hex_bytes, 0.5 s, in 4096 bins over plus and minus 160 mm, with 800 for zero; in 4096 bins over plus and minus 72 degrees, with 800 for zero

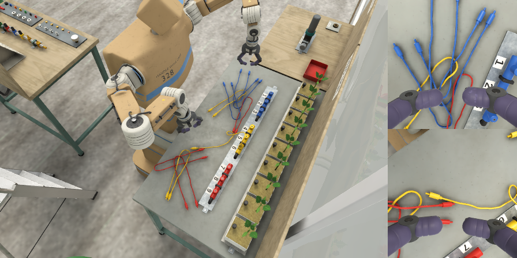R -9 1060 652, 21 97 15, 89 -25 39, 18, tips 0 -18 130, 0 17 131. L 300 1041 1049, 6 100 -3, 98 -6 -18, 18, tips 0 18 130, 0 -17 130. Base. Camera 2083, 0 85 52, 100 0 0

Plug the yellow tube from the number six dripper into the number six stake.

8B67968239317EB6B5DB18008008008008008008097FF801800800800DB8800800800800800800800800800
